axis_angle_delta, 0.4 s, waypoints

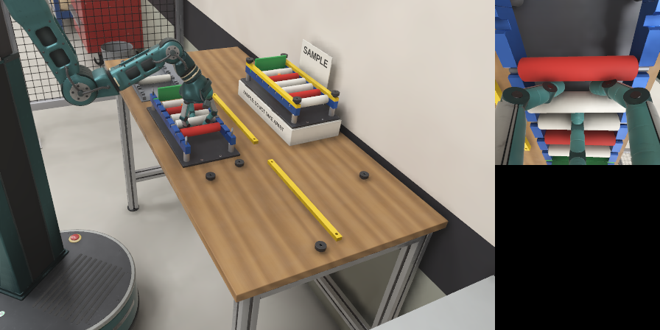R 408 278 60, -4 9 -100, -97 -24 2, 37, tips 0 -28 153, 23 14 152, -22 13 153. Base. Camera 917 -830 756, -23 79 -57, 94 33 7

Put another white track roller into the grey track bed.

position: 0.0 -0.1 -0.1; rotation: 0.08 0.23 -0.97 0.4; gripper: 3.5; thumb: 0.0 0.0 0.0; index: 0.0 0.0 0.0; middle: 0.0 0.0 0.0
base: 0.0 0.0 0.0
